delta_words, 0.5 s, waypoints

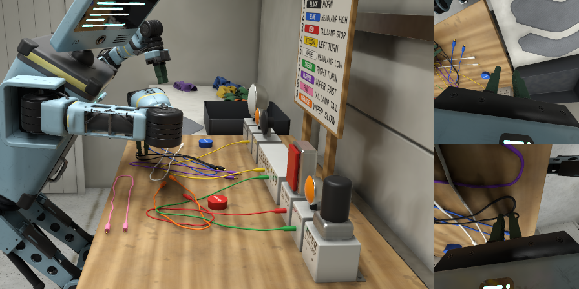R -245 497 1504, -3 94 35, -100 0 -10, 11. L -213 302 1845, 23 97 -12, 45 1 89, 26. Base. Camera 519, 1 30 96, 100 -3 0

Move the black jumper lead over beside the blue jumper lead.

R down 1 tipaway 0 open 9 L right 0 tipaway 0 B500500500
